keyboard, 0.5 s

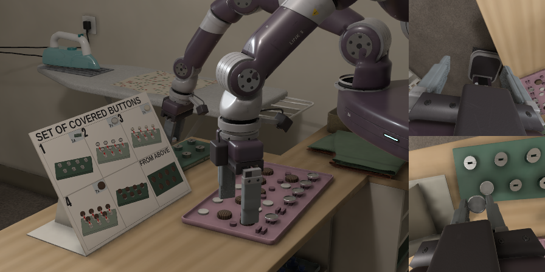R -95 613 1748, -22 97 12, 52 1 85, 33. L 57 464 986, 0 100 0, -32 0 95, 94. Base. Camera 1503, 0 33 94, 100 0 0

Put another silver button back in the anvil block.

R> a60 f26 w31 e1 x8
